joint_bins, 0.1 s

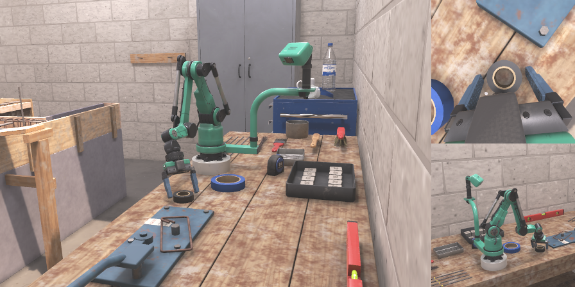R joints 12 32 165 26 74 -60, 316 11 27, 36 35 -86, 70 -71 0, 76. Camera 1389 452 446, -93 -29 -23, -29 96 -2

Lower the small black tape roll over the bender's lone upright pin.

128 128 128 128 128 128 254
